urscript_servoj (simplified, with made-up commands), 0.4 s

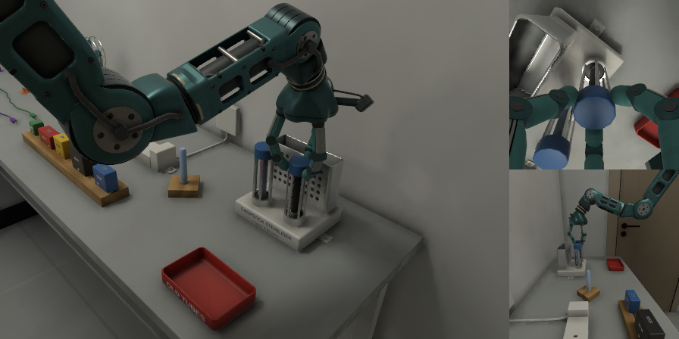R joints -31 23 89 12 -74 162, 485 274 1001, 0 0 -100, -64 -77 0, 36, tips 0 -26 154, 23 13 154, -22 13 154. Torso joints 833. Base. Camera 355 -341 1352, 7 86 -51, 100 -6 4
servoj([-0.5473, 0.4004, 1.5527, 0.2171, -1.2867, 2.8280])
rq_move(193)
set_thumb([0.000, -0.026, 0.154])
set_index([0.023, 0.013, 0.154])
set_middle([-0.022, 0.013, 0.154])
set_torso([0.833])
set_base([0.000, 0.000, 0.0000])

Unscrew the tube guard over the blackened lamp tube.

servoj([-0.4585, 0.5297, 1.3289, 0.6589, -1.6123, 1.9736])
rq_move(225)
set_thumb([0.000, 0.015, 0.124])
set_index([-0.022, -0.013, 0.110])
set_middle([0.022, -0.012, 0.111])
set_base([0.000, 0.000, 0.0003])
